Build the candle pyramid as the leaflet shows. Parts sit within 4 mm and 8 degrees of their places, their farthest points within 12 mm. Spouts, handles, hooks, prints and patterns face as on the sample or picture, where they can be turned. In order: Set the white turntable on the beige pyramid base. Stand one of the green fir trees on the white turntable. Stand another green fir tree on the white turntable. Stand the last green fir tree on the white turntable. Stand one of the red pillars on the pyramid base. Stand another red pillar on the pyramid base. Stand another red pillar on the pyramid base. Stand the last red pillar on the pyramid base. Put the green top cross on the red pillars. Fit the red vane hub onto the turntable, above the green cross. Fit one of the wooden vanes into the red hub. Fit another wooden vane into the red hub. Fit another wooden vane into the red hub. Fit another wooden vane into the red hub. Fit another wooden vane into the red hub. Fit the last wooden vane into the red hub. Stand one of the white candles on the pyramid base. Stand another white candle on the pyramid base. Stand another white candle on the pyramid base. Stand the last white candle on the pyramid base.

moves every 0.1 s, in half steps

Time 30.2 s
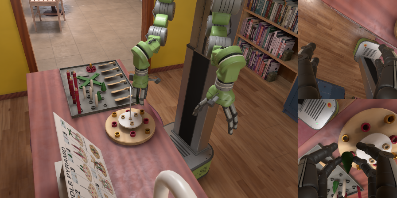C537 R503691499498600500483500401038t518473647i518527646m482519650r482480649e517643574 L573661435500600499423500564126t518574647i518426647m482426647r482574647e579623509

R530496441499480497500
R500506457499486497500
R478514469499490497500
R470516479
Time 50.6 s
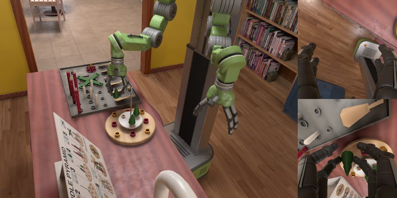C537 R474691513498599484600503507038t518473647i518527646m482519650r482480650e510652588 L573661435500600499423500564126t518574647i518426647m482426647r482574647e579623509

R534506406502422496500
R521514407500430496500
R516514418499440497500
R513510432498452499500
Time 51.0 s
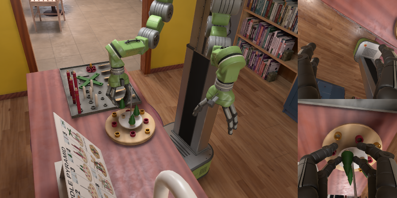C537 R479693494508599486585501552038t518473647i518527646m482519650r482480650e505646573 L573661435500600499423500564126t518574647i518426647m482426647r482574647e579623509

R509508445496462498500
R506506459496472498500
R502506475498480499500
R499506487
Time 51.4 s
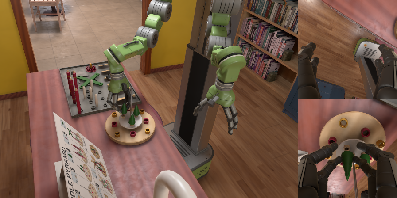C537 R480693487511599487574501568038t518473647i518527646m482519650r482480650e503641566 L573661435500600499423500564126t518574647i518426647m482426647r482574647e579623509

hold
hold
hold
R495510502498500499500
R492516503
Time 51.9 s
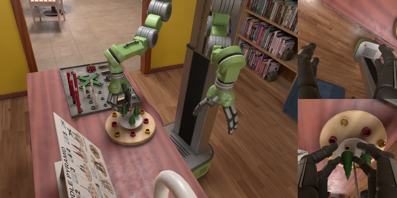C537 R480694487511598486574501568038t518473647i518527646m482519650r482480650e503641565 L573661435500600499423500564126t518574647i518426647m482426647r482574647e579623509

R493516501
R494510500
R496514500
R496522500499500497500
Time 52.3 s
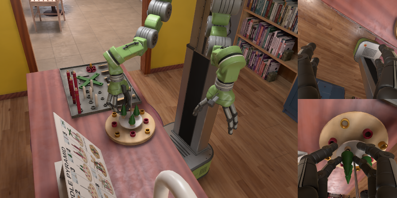C537 R480696487511598486574501568038t518473647i518527646m482519650r482480650e503642566 L573661435500600499423500564126t518574647i518426647m482426647r482574647e579623509

R492530503497500490500
R489534506495500485500
R489530506
R492520503500500496500
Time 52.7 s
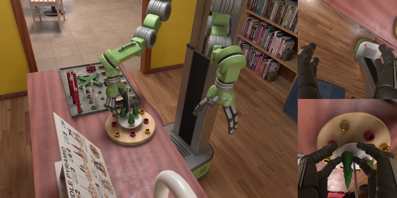C537 R479700487517597483574499568038t518473647i518527646m482519649r482480650e500642567 L573661435500600499423500564126t518574647i518426647m482426647r482574647e579623509

hold
hold
R496510500502500501500m500494499r500505499
R496506500500500500500m500499500r500500501
